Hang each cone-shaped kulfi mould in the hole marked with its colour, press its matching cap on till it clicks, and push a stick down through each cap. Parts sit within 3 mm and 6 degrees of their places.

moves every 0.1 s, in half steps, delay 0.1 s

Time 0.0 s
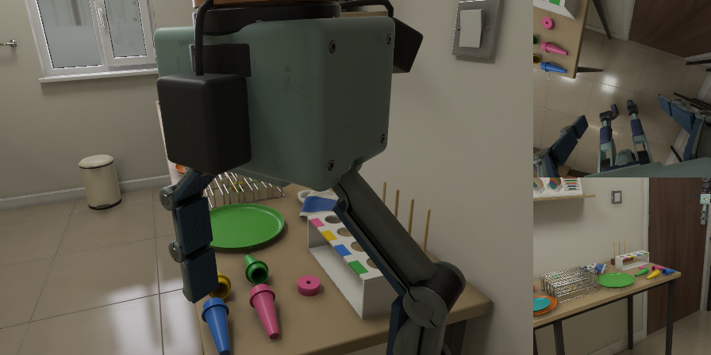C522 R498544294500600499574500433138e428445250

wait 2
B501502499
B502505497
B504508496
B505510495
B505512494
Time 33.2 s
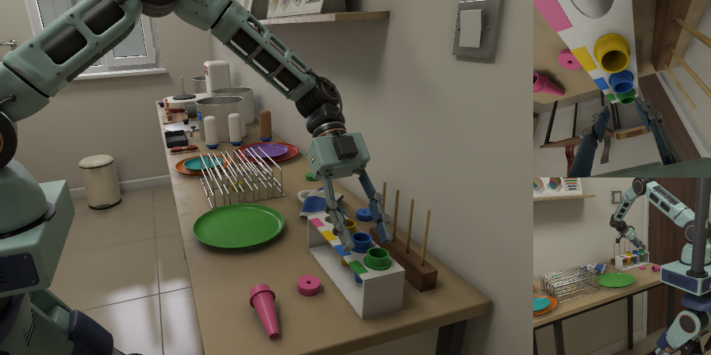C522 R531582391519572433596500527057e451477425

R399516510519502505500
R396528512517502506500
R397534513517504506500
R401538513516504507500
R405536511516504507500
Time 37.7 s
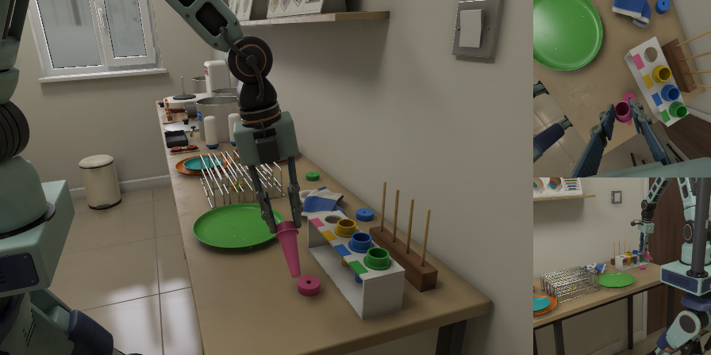C522 R503577404516598510599484501031e427450387

R536462530537508500500
R537464532536508502500
R537464532536510502500
R537468532536508502500e519516468
R537472532538508501500
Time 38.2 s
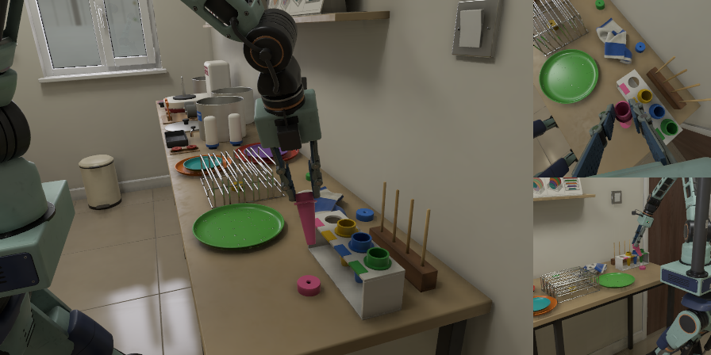C522 R513567412517590540598487488031e430453377

R539480531536508502500
R540484530534508503500
R539492531534508503500
R538498529533506504500
R530502524530506504500
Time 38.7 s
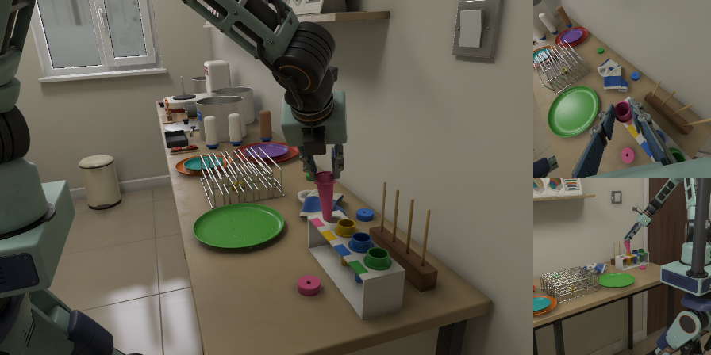C522 R524563421518573566597496478031e440462366

R524504518523504503500
R516504512514504501500
R509504508509502499500
hold
hold
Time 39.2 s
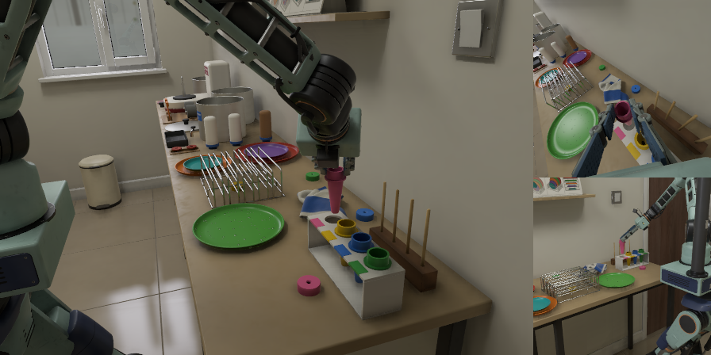C522 R528564424519564574597500475031e445468361

R500500500
hold
hold
hold
R497518502
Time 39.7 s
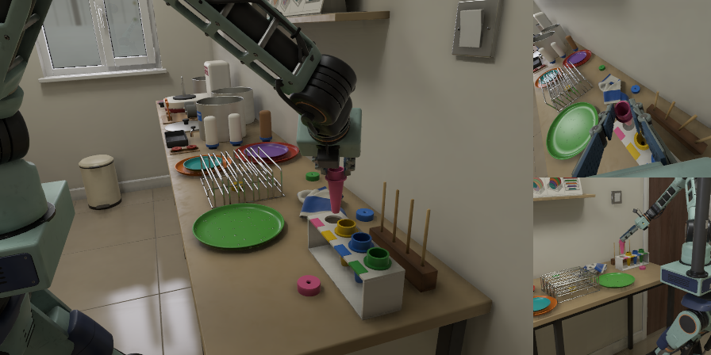C522 R528564424519564574597500475031e445468361

R497538502
R497554502
R498560501
R498562501
R498558501
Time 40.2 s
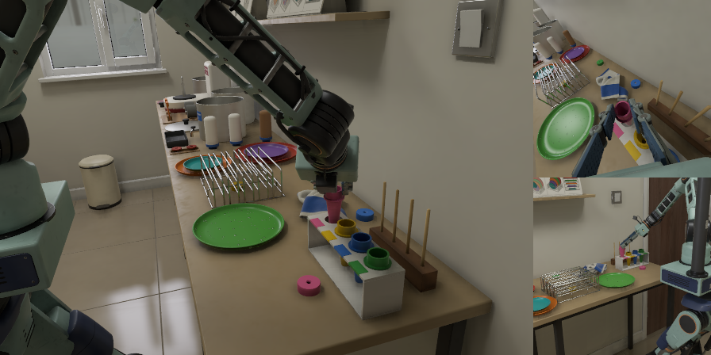C522 R527578425519564574597500476031e450475357

R500546500
R500534500
R500524500
R500516500
hold
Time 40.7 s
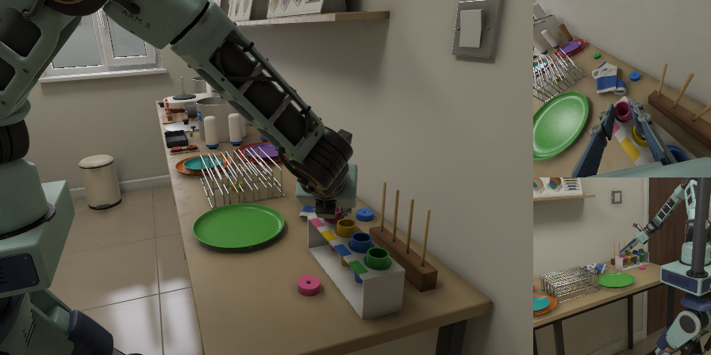C522 R527587425519564574597500476031e454481355

hold
hold
R500500500501500502514
hold
hold
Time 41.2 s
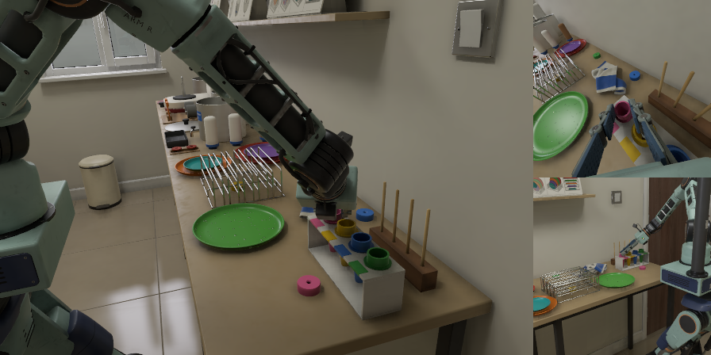C522 R527588425519564574597500476037e454481355

hold
hold
hold
hold
hold
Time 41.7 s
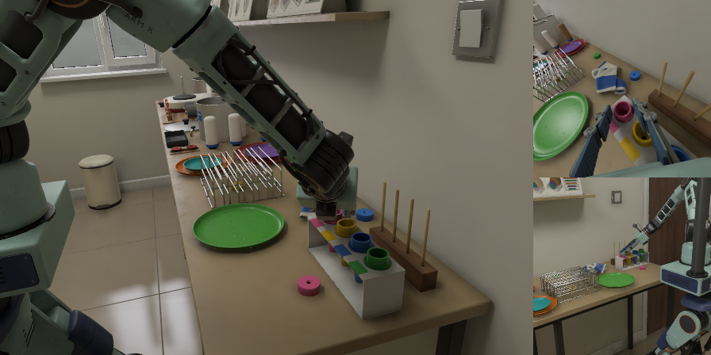C522 R527588425519564574597500476046e454481355

R501488502497500499511
R502478511494500501500
R501482534492500502500
R504492558490500503500
R503498581489500502500
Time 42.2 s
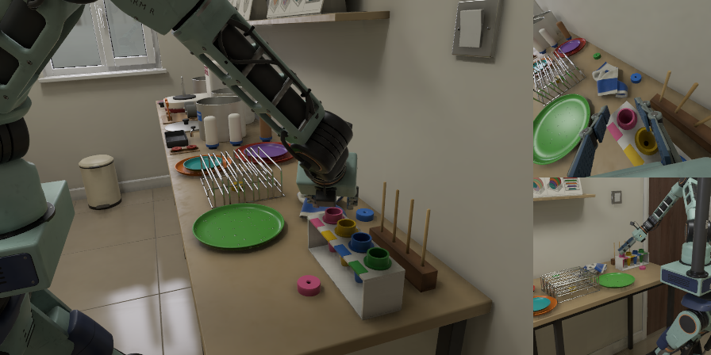C522 R528584432517568571597501476057e454477362

R500500595489500502500
R495502600492500502500
R496502604492500502500
R496504601492500502500
R496506601494500501500
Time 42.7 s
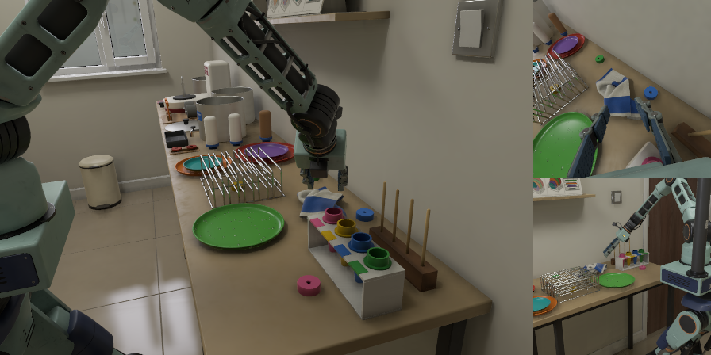C522 R528585459515575565597501476057e458476382

R499508602494500501500e507506584
R499510602493500500500e505510589
R499512602494500501500e503514586
R500512599494502501500e501520585
R501514601496502500500e497526587
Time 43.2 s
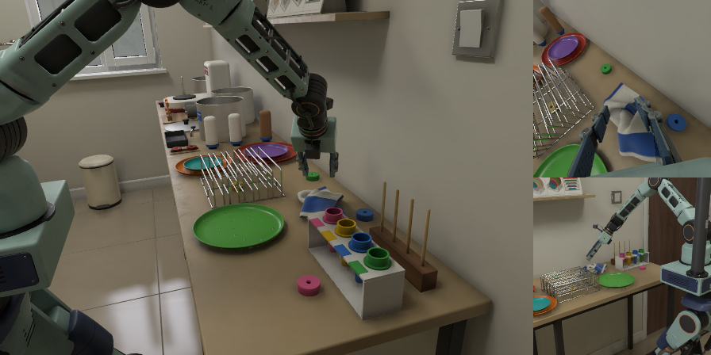C522 R528588487514579560597501476057e460480406

R498516600496500500500e496532588
R500520599494500501500e493538587
R501522597493500500500
R500528595495500499500
R499528586496502500500
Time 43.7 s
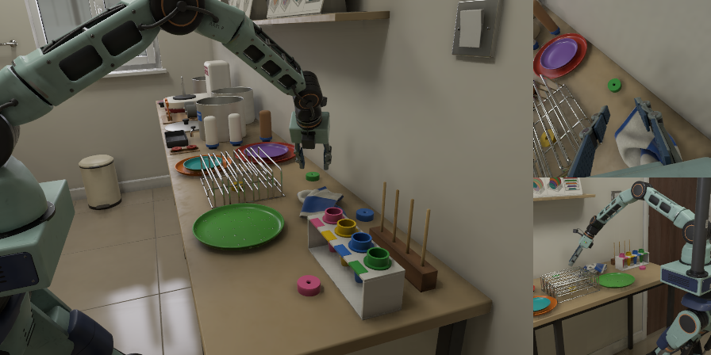C522 R528594514513582555597501476057e459492430

R499528574496502500500
R499524558
R499516538499500498500
R502508520
R501504509500500500500
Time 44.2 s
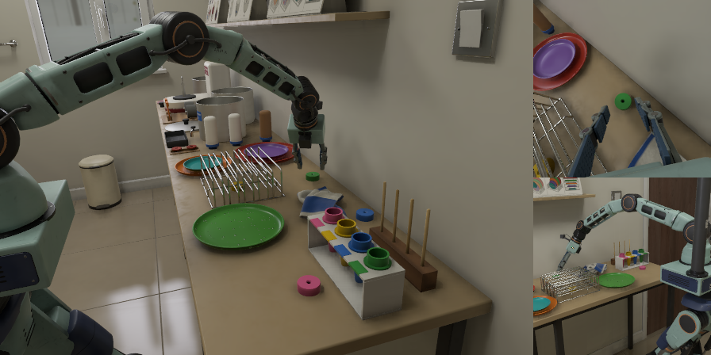C522 R528599528513584553597500476057e457504441

hold
R500500500
hold
hold
R505516509
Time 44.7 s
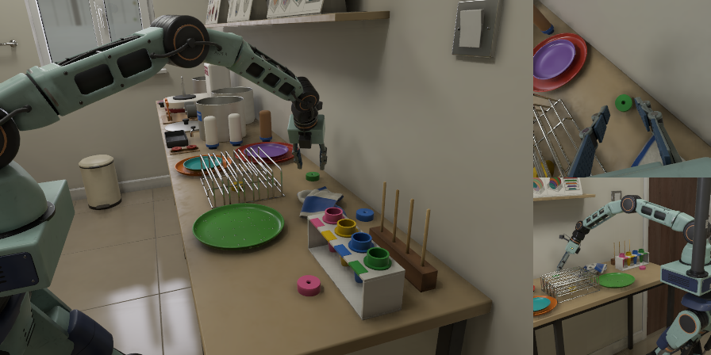C522 R528599528513584553597500476057e457504441

R507530517502502499500
R508540521
R506532522
R505524516
R503516510
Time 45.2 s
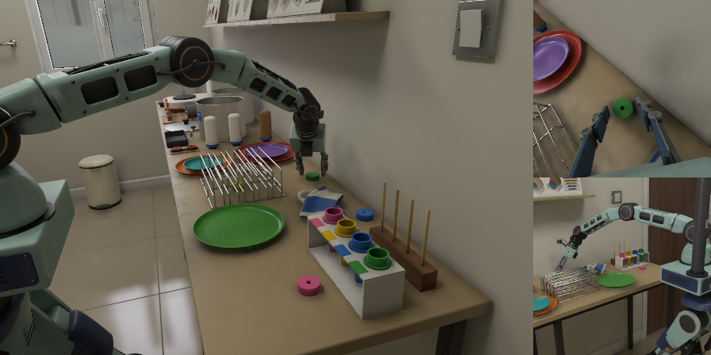C522 R530608533513584553597500476057e458515445

R502506503
hold
hold
hold
R500500500500500500460
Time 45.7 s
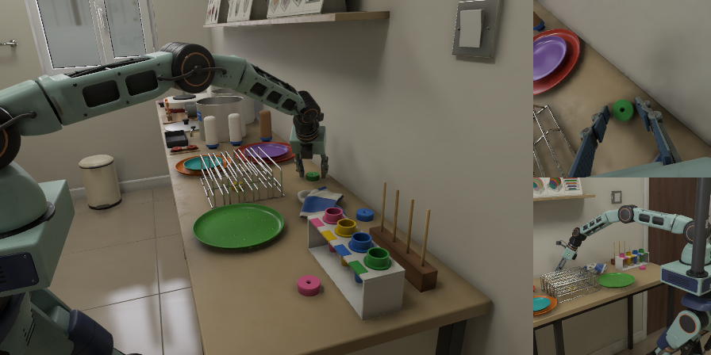C522 R530608534513584553597500475057e458516445

R500500500500500500460
R500500500500500500460
R500500500500500500460
R500500500500500500490
R500500500500500500490
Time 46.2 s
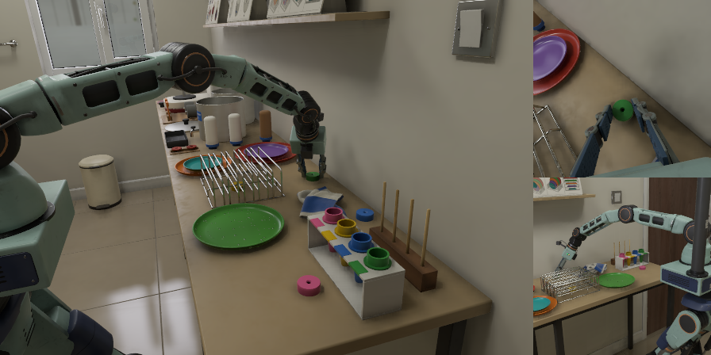C522 R530608534513584553597500475043e458516445

R500500500500500500490
hold
hold
hold
hold
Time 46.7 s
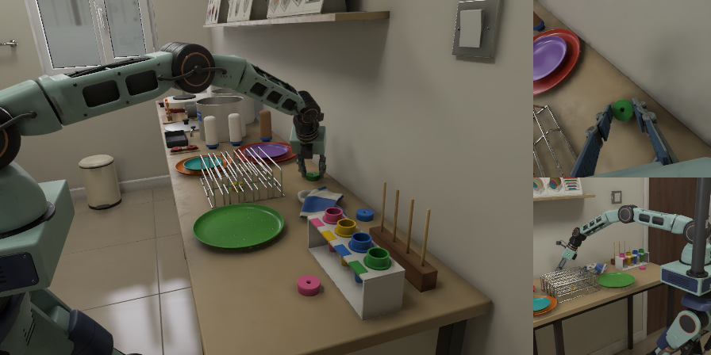C522 R530608534513584553597500475043e458517445

R500486496
R502472487
R503460468
R504456447
R505452425
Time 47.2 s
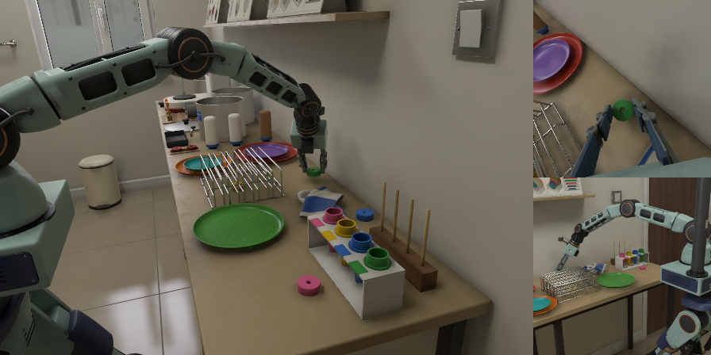C522 R531601527514583553597500475043e458506440

R508450410
R507456401
R507464397
R508470394e499448438
R508476394e498456441
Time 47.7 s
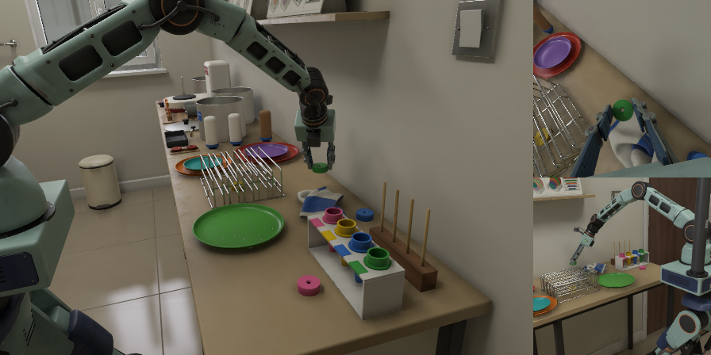C522 R532589500514583554597500475043e459486422

R508480394
R510480390498498501500
R509482388
R509486391
R509486391
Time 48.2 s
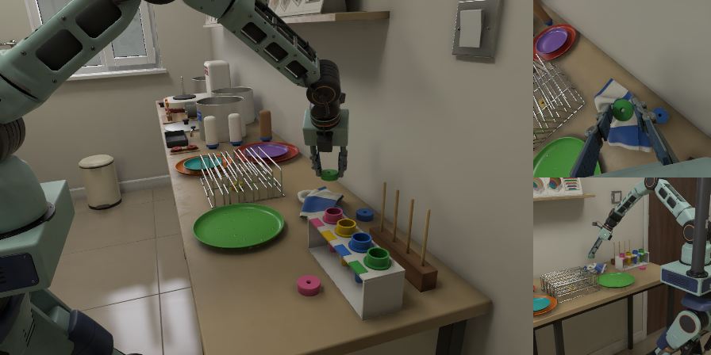C522 R534584470514583553597500476043e458476403

R509488391498500501500
R509488391
R509490391
R508490389
R509490388e495494455
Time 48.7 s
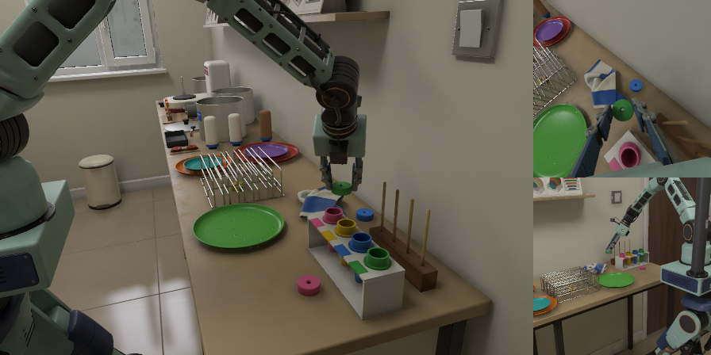C522 R536581440513584553597500475043e456472387

R510492390
R510494393
R509494388
R508494389
R509496391
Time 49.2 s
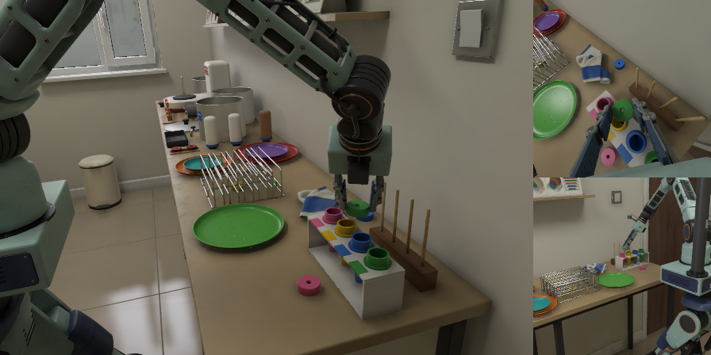C522 R538579409513584553597500476043e455473374

R509498400
R508498410
R505498428
R503498454
R503498473
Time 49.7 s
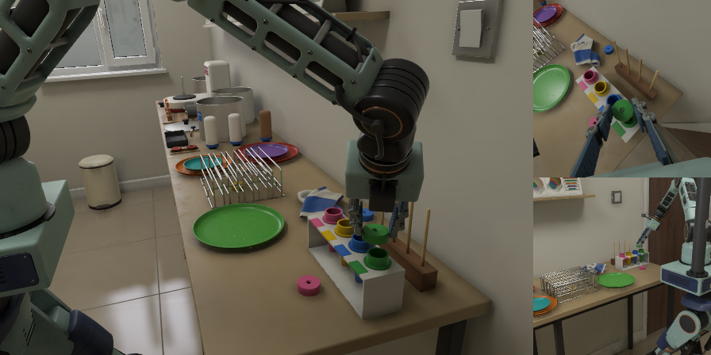C522 R539578387513584553597500476043e455477365

R502500487
hold
hold
hold
hold
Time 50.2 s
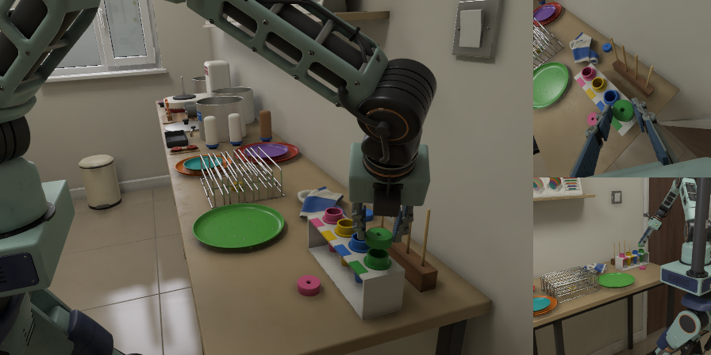C522 R540578386513584553597500476043e455477364

R500512500
R500526500
R500530500
R500524500
R500520500
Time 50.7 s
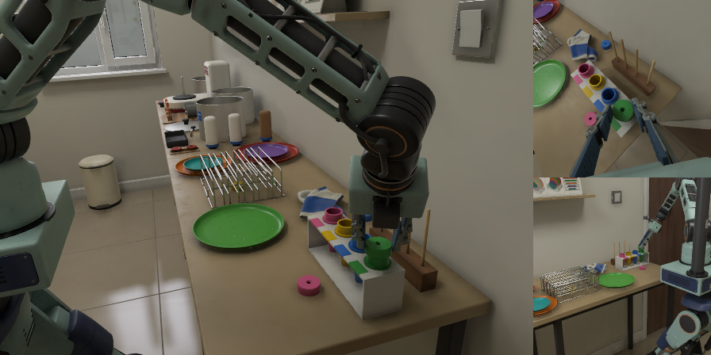C522 R540583386513584553597500476043e457479363

R500522500
R500520500
R500518500
R498518501
hold
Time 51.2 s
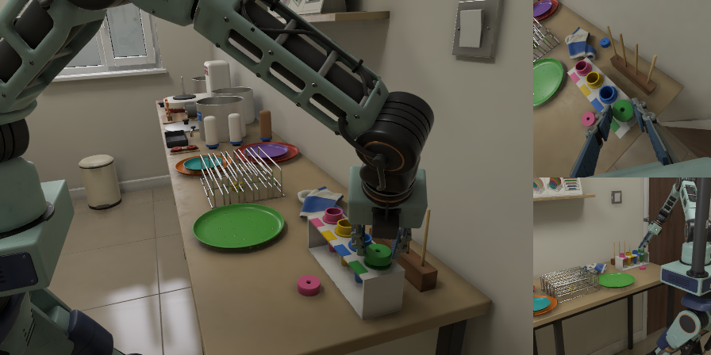C522 R540586386514583553597500476043e458481362

R498510501
R498502501
R498498501
R500494500e500496512
R500492500
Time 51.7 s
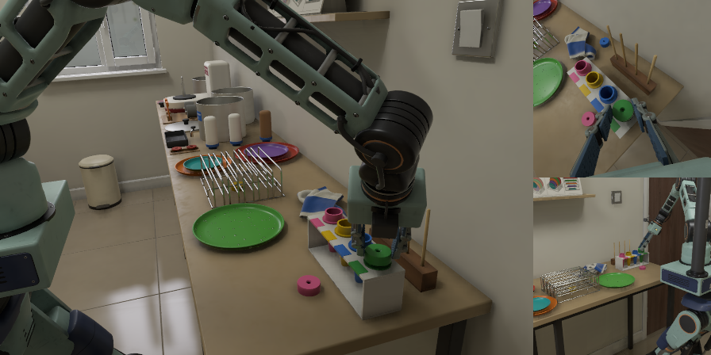C522 R540586386513584553597500475043e457480364

hold
hold
hold
hold
R500504500
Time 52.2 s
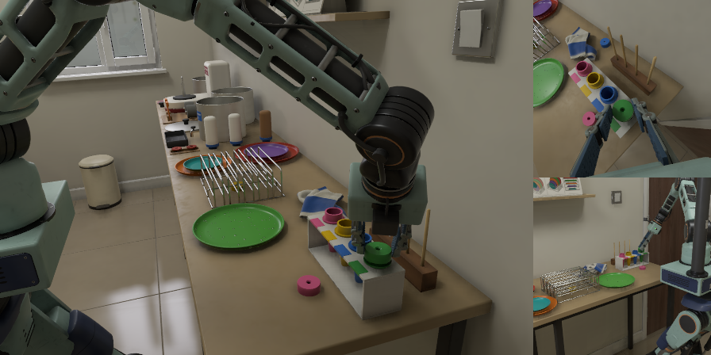C522 R540585386513584553597500476043e457480364

R500508500
hold
hold
hold
R500500500500500500511
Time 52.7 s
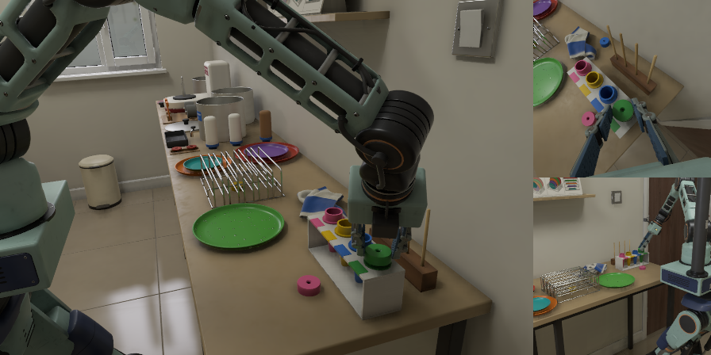C522 R540586386513584553597500476043e458481364

hold
hold
hold
hold
hold
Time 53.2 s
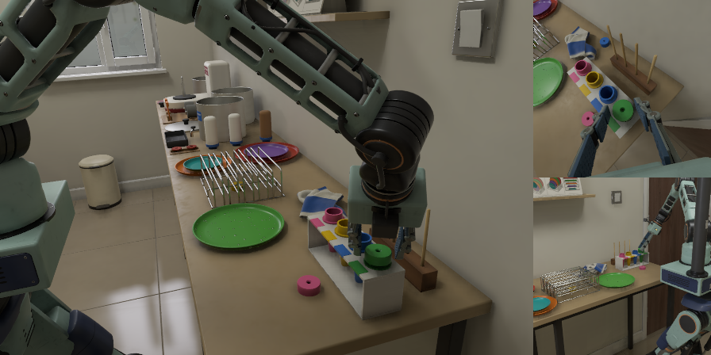C522 R540586386513584553597500476054e458481364

R497486499498502501503
R491472501495502503500
R469468502489506504500
R445476502482512508500
R420494505476516511500
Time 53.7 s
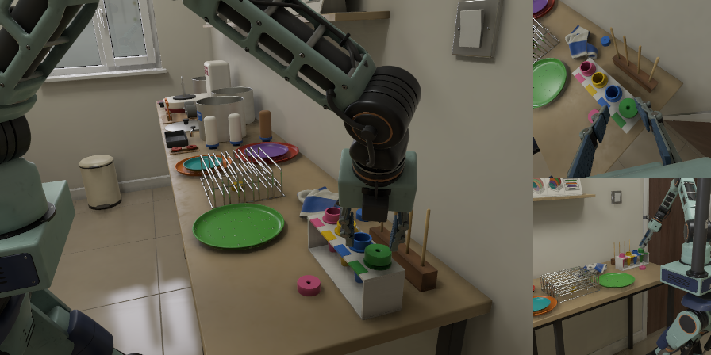C522 R533580386513588545595502470057e451471369

R407518510475516512500
R410544520474516511500
R426560529474516511500
R450564534477514509500
R474556531481512507500
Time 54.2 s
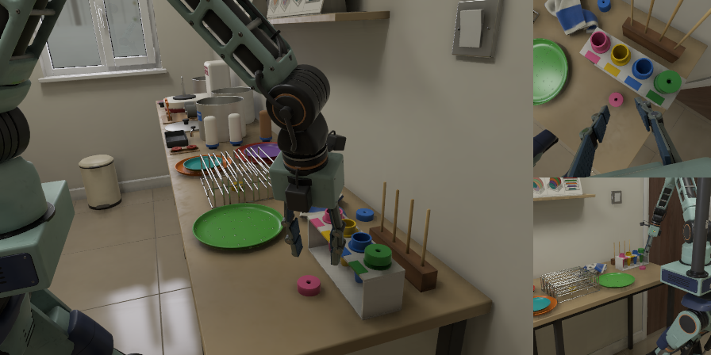C522 R512591392510597522589501455057e444461384

R487542521487508505500
R493526516493504504500
R497512506
hold
hold
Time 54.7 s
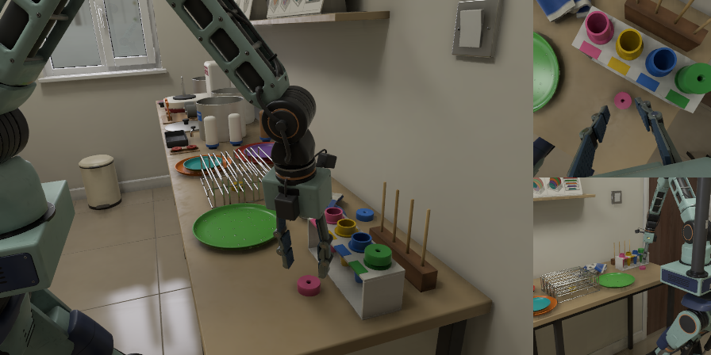C522 R510598396508598515587501451057e447463390

hold
hold
R504518502499500498500
R506536506
R505542509
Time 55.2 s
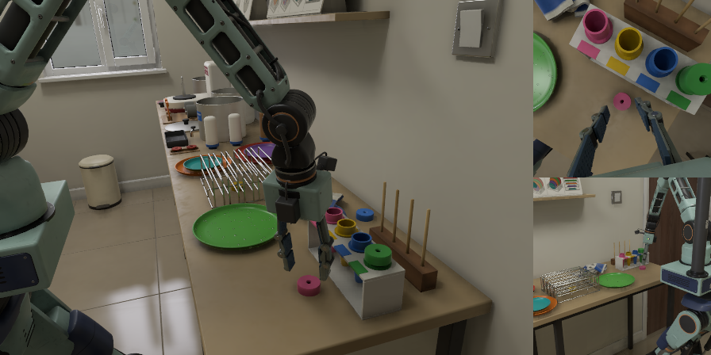C522 R511602396508599515587500452057e449465390

R506538506
R502530503
R502520503
R501508502
hold
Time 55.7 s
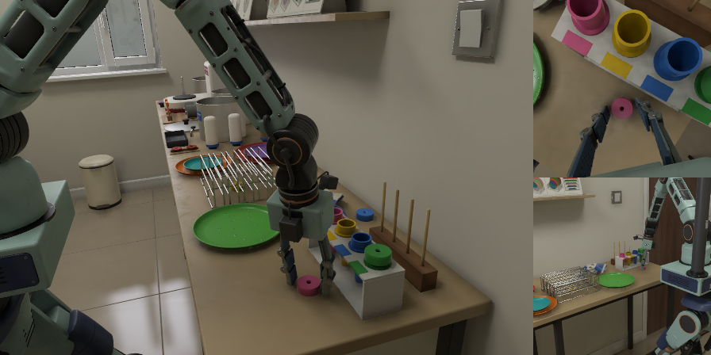C522 R512609397508599515588500452057e453470390

hold
R500500500500502500460
R500500500500502500460
R500500500500500500460
R500500500500500500460
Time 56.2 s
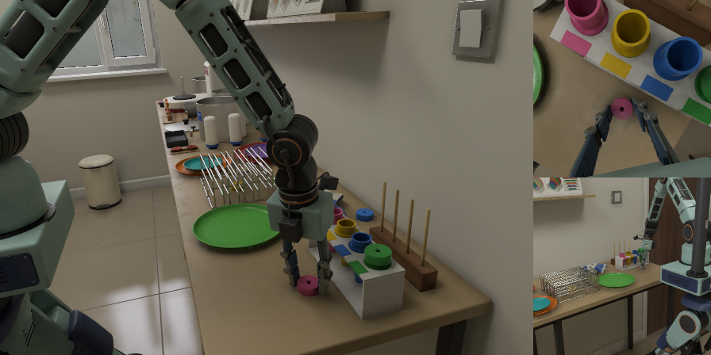C522 R512609397509599515587500451043e453470390

R500500500500500500490
R500500500500500500490
R500500500500500500490
hold
hold
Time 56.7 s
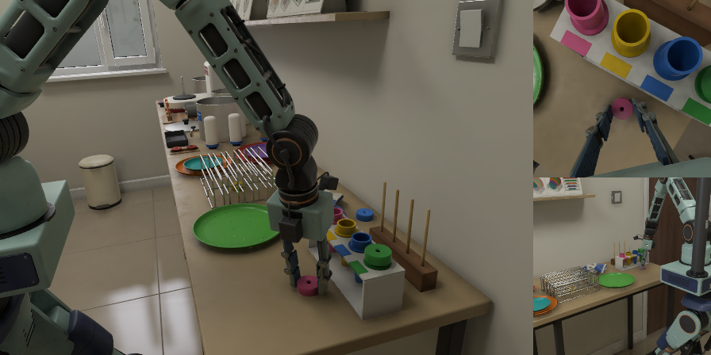C522 R512609397509599515587500451043e453470390

hold
hold
hold
R498486501500498500500
R497468502
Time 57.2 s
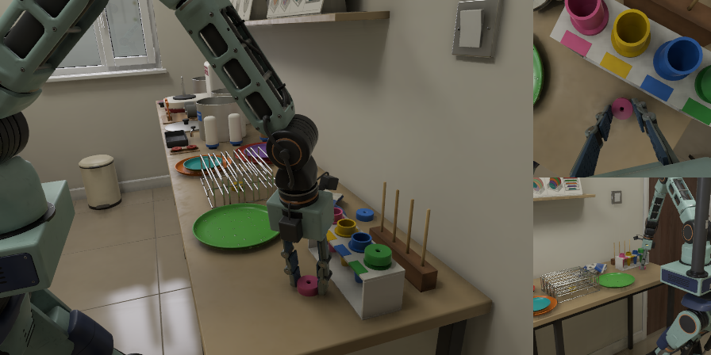C522 R512608397509598515587500451043e453469390

R491452508500494500500
R487442517500490500500
R493430532500486500500
R503420545501484502500
R522428559499484503500e480486533
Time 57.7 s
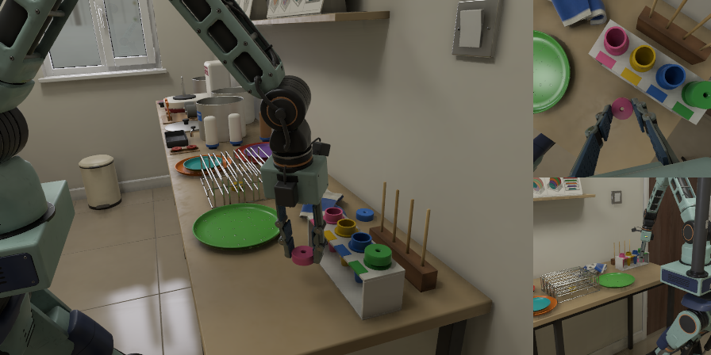C522 R510590404508598516592499460043e443460393

R542444568501484502500e499502535
R554460570500484500500
R557472566500486500500
R550480559502490499500
R540486549502492499500
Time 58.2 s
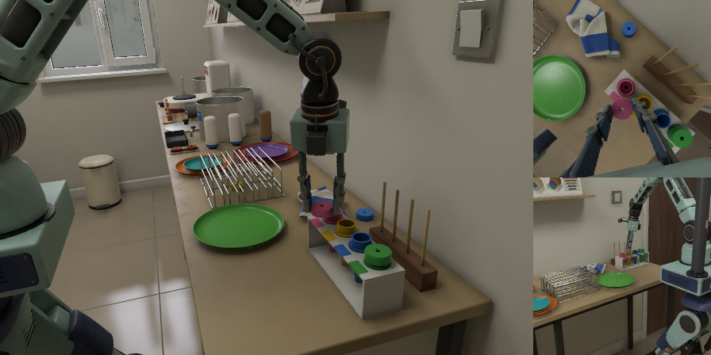C522 R524579422504599516596500473043e447464401

R526490533
R516496521502498499500
hold
R503500501
hold
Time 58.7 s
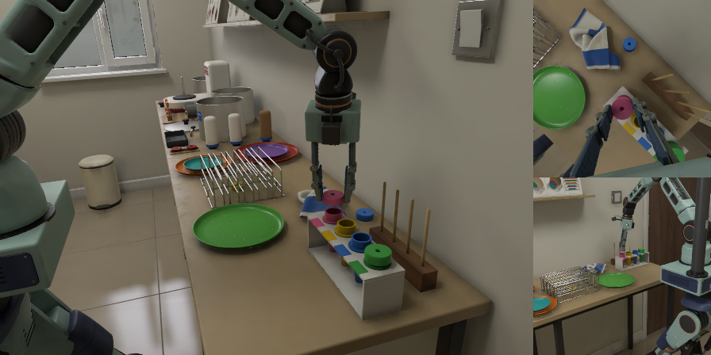C522 R528578427504598517597500475043e449467403

hold
hold
R500512500
R502526499
R502530499
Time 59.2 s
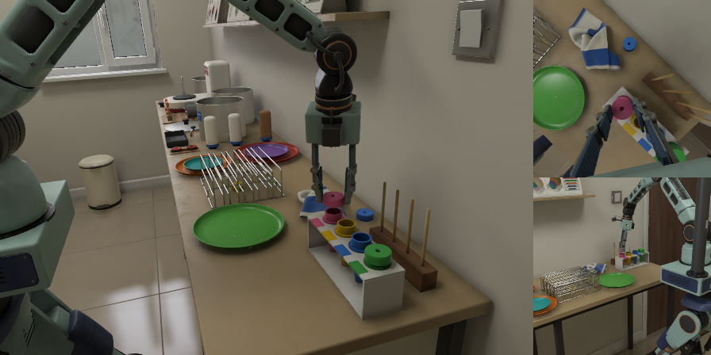C522 R528581427504598517597500475043e450468403

R502524499
R499522498
R500522500
R500522500
R500518500
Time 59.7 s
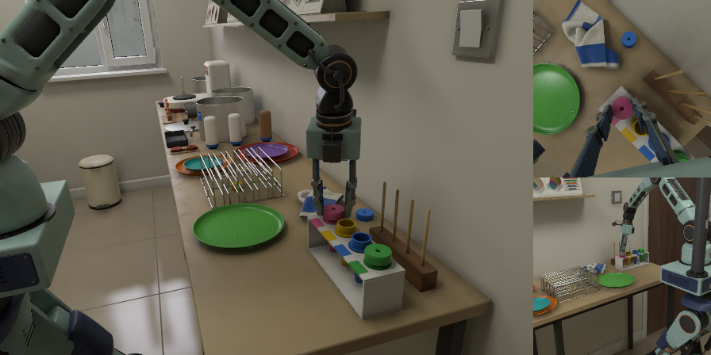C522 R528586426505598517597500475043e453470403

hold
R498516501498500501500
R498508501
R498502501
R500496500
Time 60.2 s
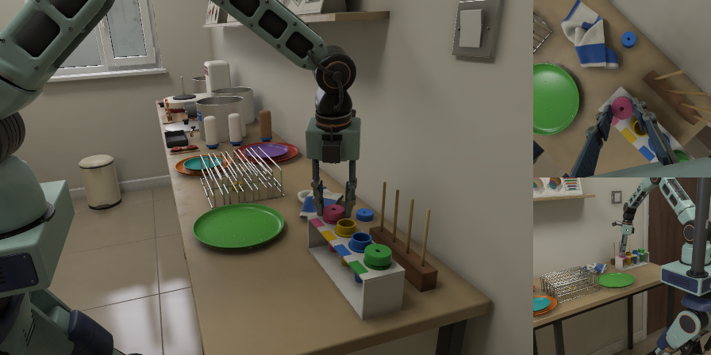C522 R528586426505598517597500475043e452470403

R500492500
R500492500
hold
hold
hold
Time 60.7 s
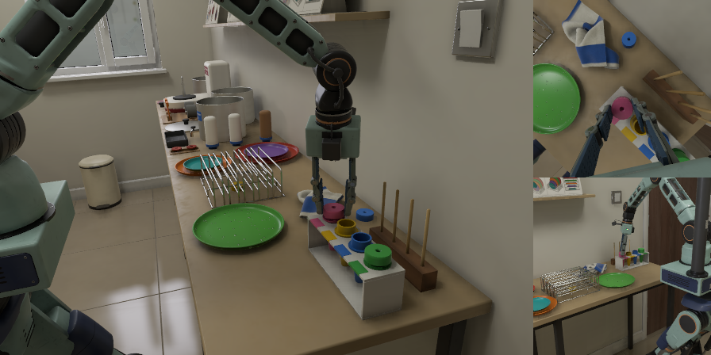C522 R528585426504599517597500475043e452469403

hold
R500504500
R500508500
hold
hold
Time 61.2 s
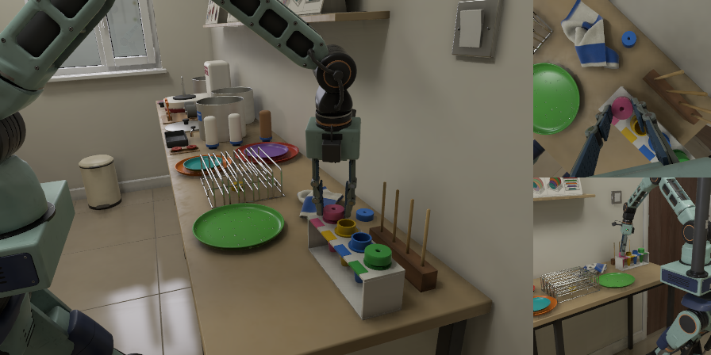C522 R528586426504599517597500475043e452470403

hold
R500500500500500500511
hold
hold
hold
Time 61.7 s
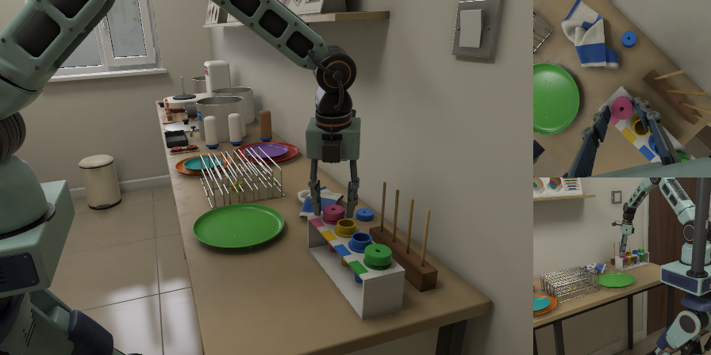C522 R528586426504598517597500475054e452470403

hold
hold
R500488500500502500503
R500478504502504499500
R502478515504510495500
